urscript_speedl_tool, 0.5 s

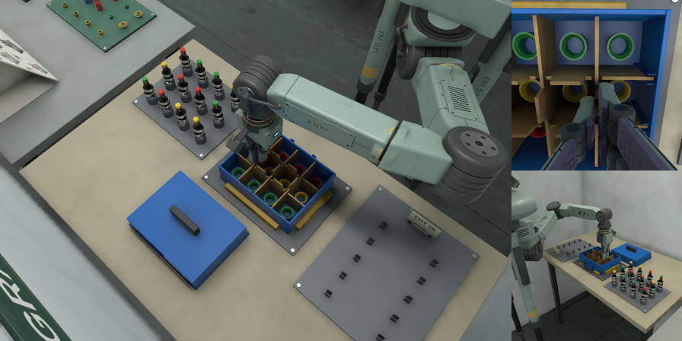R -9 811 478, 0 100 0, -74 0 67, 2. Base. Camera 890, -2 88 47, 100 2 0

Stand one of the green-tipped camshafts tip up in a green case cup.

speedl(in_tool([-0.001, 0.000, 0.000, 0.00, 0.00, 0.00]), a=5)
rq_move(227)
set_base([0.000, 0.000, 0.000])
